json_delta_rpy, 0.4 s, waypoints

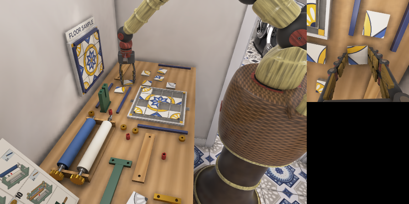R 755 -100 28, -1 0 -100, 91 42 0, 54. Base. Camera 283 793 646, 25 -75 -62, -94 -34 3

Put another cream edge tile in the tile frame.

{"arm": {"position": {"x": -0.8, "y": 0.0, "z": 8.1}, "rotation": {"roll": 0.0, "pitch": -0.1, "yaw": 0.0}, "grip": 0.34}}
